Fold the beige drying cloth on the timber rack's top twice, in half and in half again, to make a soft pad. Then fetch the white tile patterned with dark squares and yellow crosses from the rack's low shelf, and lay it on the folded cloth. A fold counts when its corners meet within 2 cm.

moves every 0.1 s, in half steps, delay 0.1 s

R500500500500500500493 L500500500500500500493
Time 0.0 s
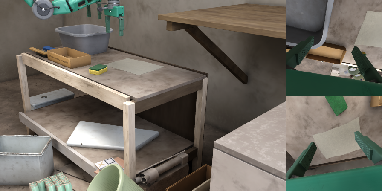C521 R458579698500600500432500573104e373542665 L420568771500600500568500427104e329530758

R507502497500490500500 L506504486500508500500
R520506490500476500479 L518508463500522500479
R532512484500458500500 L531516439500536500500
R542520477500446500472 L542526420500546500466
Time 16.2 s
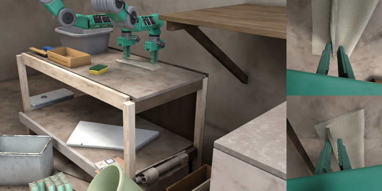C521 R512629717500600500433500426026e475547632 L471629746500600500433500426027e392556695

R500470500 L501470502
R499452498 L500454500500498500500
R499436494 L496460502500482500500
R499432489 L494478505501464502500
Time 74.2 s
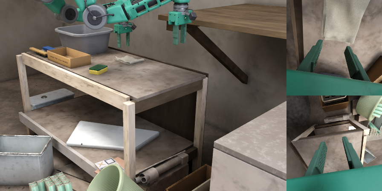C521 R536575606500600500433500426041e447542601 L466613760500600501426500432066e393552699

hold
hold
B495497500
B487493500
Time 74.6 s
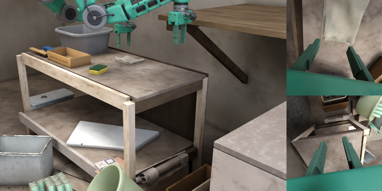C521 R536575606500600500433500426041e447542600 L466613760500600500426500432070e393552698

B478488500
B469483500
B461478501
B454474501
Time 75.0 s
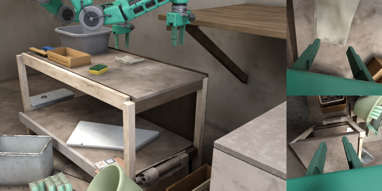C521 R532575595500600500433500426041e442542586 L462613749500600500426500432070e389552684

B449471501
B445469501
L499500498 B442468501
B442468500
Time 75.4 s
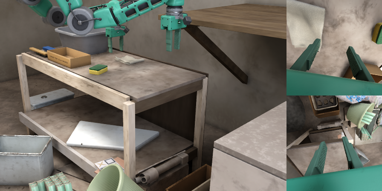C521 R525575570500600500433500426041e434542560 L454613723500600500427500432070e381552658

B443468500
B444468501
B447470501
B452473501
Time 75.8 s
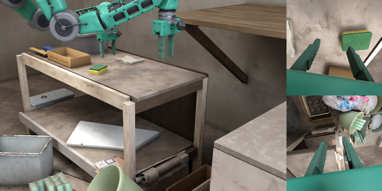C521 R516575542500600500433500425041e426542534 L445613696500600500427500432070e372552631

B458477500
B465481500
B474486500
B483490501
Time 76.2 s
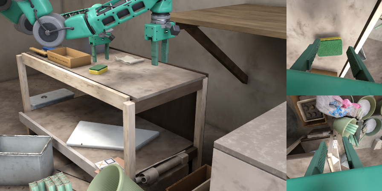C521 R510575523500600500433500425041e420542516 L438613676500600500427500432070e367552614

B492495501
hold
hold
hold
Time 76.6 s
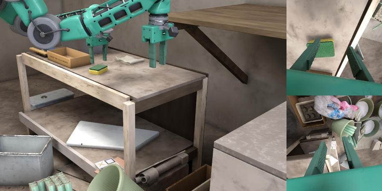C521 R509575520500600500433500425041e420542514 L438613673500600500427500432070e366552612

hold
L509496469503500496500
L520488439505498496500
L527486412508498494500
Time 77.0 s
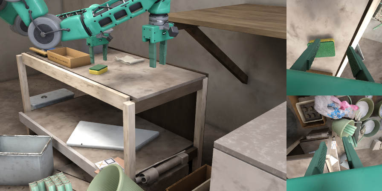C521 R509575521500600500433500425041e420542514 L439612670501600501427502432070e364552609

L528486402509498491503
L527488394508496489500
L522488394510496489504
L515492393512498488500
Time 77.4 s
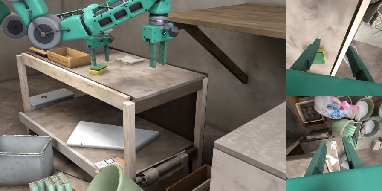C521 R509575520500600500433500425041e420542514 L444609652506600507429509430071e357552603

L507494395511498486500
L491496398514498482500
L472500405517496481500
L451516417518498482500
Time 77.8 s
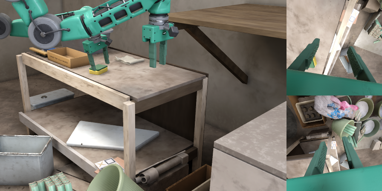C521 R509575520500600500434500425041e420542514 L444608628518597519433526431074e337551598

L439532429518498482503
L437554442516500483500
L443568450515502484500
L454582460515502484500
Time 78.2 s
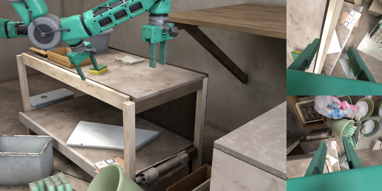C521 R509575520500600500434500425041e420542514 L432616613529590531438543435077e319547606

L467592467515500484500
L475602476515500484500
L487602486515500484500
L489608492515500486500
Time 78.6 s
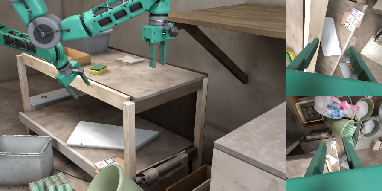C521 R509575520500600500433500425041e420542514 L426635607539582541443557440077e320549615

L495608494514500487500
L496608495510500489500
L498606496509500491500
L499590498507502492500
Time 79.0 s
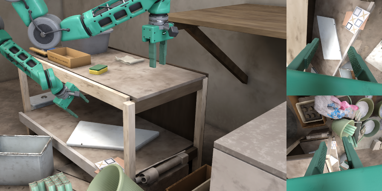C521 R509575520500600500434500425041e420542514 L425657606546574548449567446077e330557615

L500570500505502493500
L498540501
hold
hold
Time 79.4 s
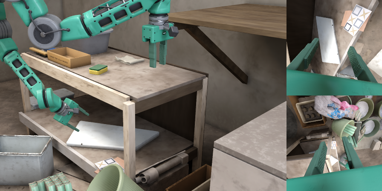C521 R509575520500600500434500425041e420542514 L425670606550570551451571449077e336560612

hold
hold
hold
Le495512503
Le495512503
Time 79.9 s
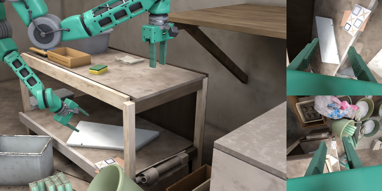C521 R509575520500600500433500425041e420542514 L424670606549571551451571449077e335560612

hold
hold
hold
R500502500 L500502500e500506500
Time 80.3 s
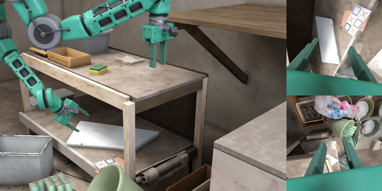C521 R509575520500600500433500425041e420542514 L425670606549571551451571449077e335560612

R500508500 L500508500e500512500
R500520500e500518500 L500518500e498524501
R500530500e500528500 L500530500e498534501
R500538500e500540500 L500540500e500542500
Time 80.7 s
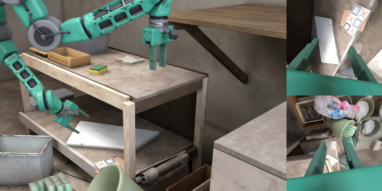C521 R509578520500600500433500425041e420544514 L425672606549571551451571449077e335563612

R500548500e500548500 L500546500e500548500
R500556500e498554501 L500554500e504552498
R500562500e497556499 L500562500e508554494
R500554500e500552500 L500556500e505552496
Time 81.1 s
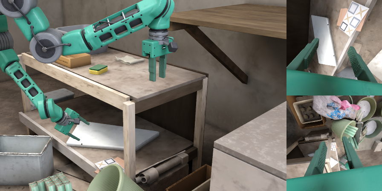C521 R509590520500600500433500425041e420557514 L425685606549571551451571449077e336575612

R500550500e500550500 L500550500e502550499
R500546500e500546500 L500546500e500548500
R500548500e500546500 L500546500e500548500
R500546500e500548500 L500546500e500548500
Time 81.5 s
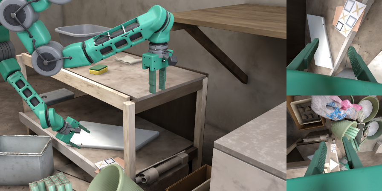C521 R509601520500600500434500425041e420567514 L425695606549571551451571449077e336585612

R500544500e500548500 L500546500e500548500
R500546500e500546500 L500546500e500548500
R500546500e500546500 L500546500e500548500
R500548500e500548500 L500548500e502548499
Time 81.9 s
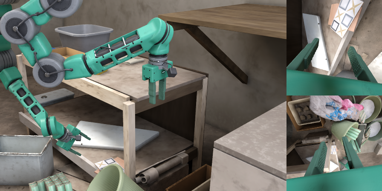C521 R509610520500600500433500425041e420577514 L425705606549571551451571449077e336595612

R500546500e500548500 L500548500e500548500
R500546500e500546500 L500544500e500548500
R500546500e500546500 L500544500e500546500
R500548500e500546500 L500548500e502546499
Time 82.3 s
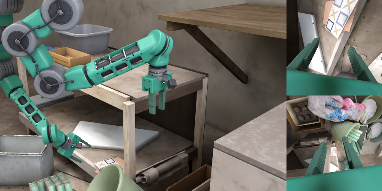C521 R509620520500600500433500425041e420587514 L425715606549571551451571449077e336605612

R500546500e500546500 L500546500e502546499
R500544500e500544500 L500544500e500546500
R500542500e500544500 L500540500e498546501
R498534501e502540499 L500534500e495544503
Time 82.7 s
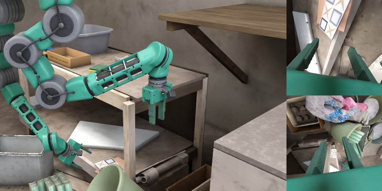C521 R509629520500600500433500425041e420596514 L425724606549571551451571449077e336614612

R500526500e502532499 L500526500e493536503
R500514500 L500516500e496520502
hold
L500502500
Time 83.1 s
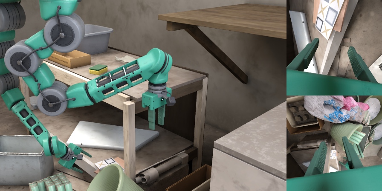C521 R509633520500600500434500425041e420600514 L425727606549571551451571449077e335619613

hold
hold
L517512516501498502503
L533524533501496502509
L547538542500494500500
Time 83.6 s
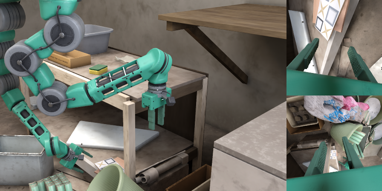C521 R509633520500600500434500425041e420600514 L428730610548571551451570449077e337620609

L548548544500496500513
L541552538500498500500
L531548532
L519542522
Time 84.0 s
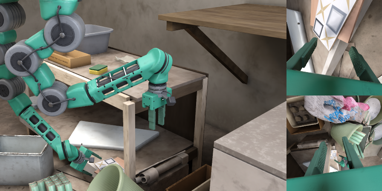C521 R509633520500600500433500425041e420600514 L436740618547571552452571448090e348623602

L513536514
L507528505
L503520501
L495512498
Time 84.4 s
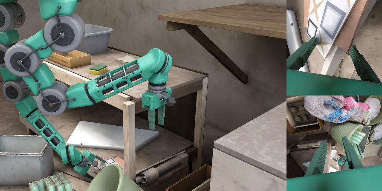C521 R509633520500600500434500425041e420600514 L439745619547571553453571448090e356623600

L487508495
L475506490
L464506484
L458506482
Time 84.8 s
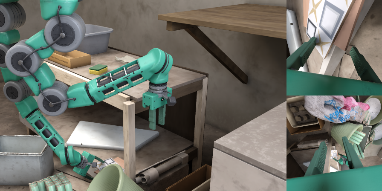C521 R509633520500600500434500425041e420600514 L436745618548570553453572448091e353624601

L458506482
L464506486
L472506489
hold
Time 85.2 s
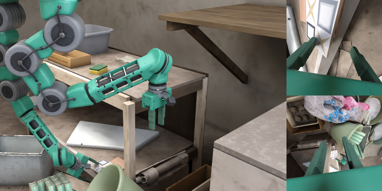C521 R509633520500600500433500425041e420600514 L430746615548570553453571448091e350623602

L494504496
hold
hold
hold
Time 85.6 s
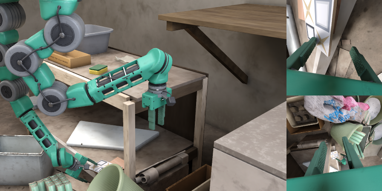C521 R509633520500600500433500425041e420600514 L429746615548570553453571448090e349623602

L504498505500500500480
L508496512500500500463
L512494516
L513494518499500503460
L512492516499500503460
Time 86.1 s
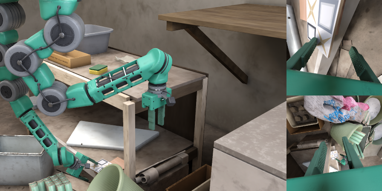C521 R509633520500600500434500425041e420600514 L430745617548570553453571448082e349623602

L511494513498500501460
L509496509500500500500
L504498505
hold
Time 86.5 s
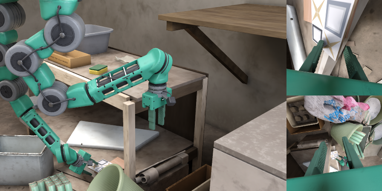C521 R509633520500600500433500425041e420600514 L433744620548571553452571448048e348623602

hold
hold
L496506497499500503490
L496504497499500503490
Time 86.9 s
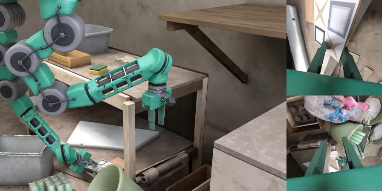C521 R509633520500600500434500425041e420600514 L433743620548570553453572448037e348623602

L496504497499500503490
hold
hold
hold
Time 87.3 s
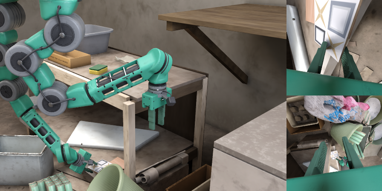C521 R509633520500600500434500425041e420600514 L433743620548569554454572448035e348623602

L499508498497500504490
L498502496497500504490
L498494496498500505490
L499486498
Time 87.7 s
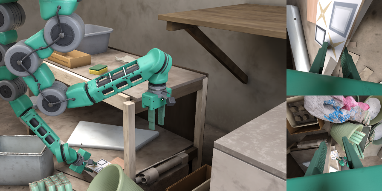C521 R509633520500600500434500425041e420600514 L433742620548569554454572448032e348623602

L500480500497502504490
L501474502496502502490
L504470505499500503490
L509468509499500503490
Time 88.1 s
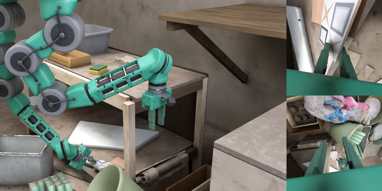C521 R509633520500600500433500425041e420600514 L434736621548570553453571448021e342622604

L511468510498500501490
L512472512498500501491
L513478514498500501492
L511484513501500502494
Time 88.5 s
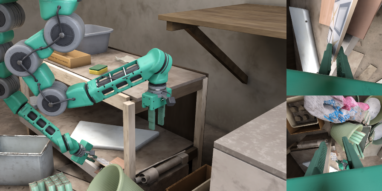C521 R509633520500600500433500425041e420600514 L436730623548570553453571448011e338621604

L509486509501500502494
L504484505498500501495
L497482499
L499484498
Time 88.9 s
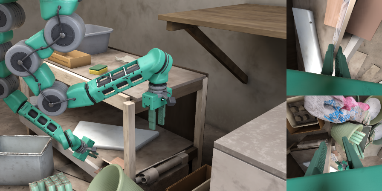C521 R509633520500600500434500425041e420600514 L437727624547571553453571448007e336620604

L502490499
L503496501
hold
hold
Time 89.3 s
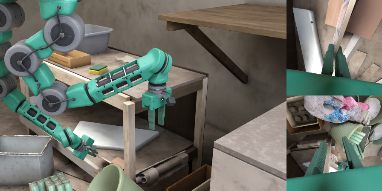C521 R509633520500600500433500425041e420600514 L437725624547571553452571448007e336620604

L483478484
L467454467
L452434456
L448420456
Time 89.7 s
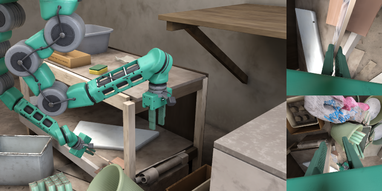C521 R509633520500600500434500425041e420600514 L433719620547571553452571448007e331618606

L456406459
L467400467
L477392475
L485388483
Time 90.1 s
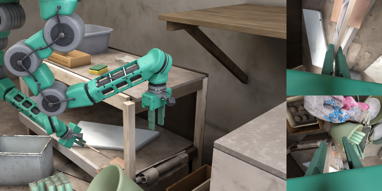C521 R509633520500600500433500425041e420600514 L423697611547571552452570448007e320610619

L489384487
L491384491
L492384493
L492386493
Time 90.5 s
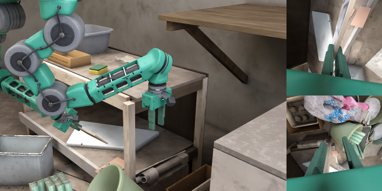C521 R509633520500600500433500425041e420600514 L421674609547571552452570447007e315603625

L494384492
L494386492
L495384494
L496384495
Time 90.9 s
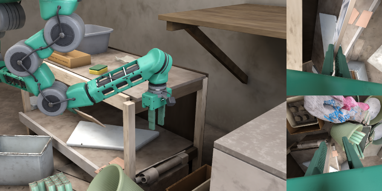C521 R509633520500600500433500425041e420600514 L419650607547571552452570447007e313598630

L498386496
L503388501
L511386510
L520388519
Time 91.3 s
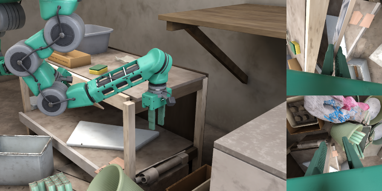C521 R509633520500600500433500425041e420600514 L420627608547571552452570448007e314598628

L532392529
L541402536
L551414546
L559428558
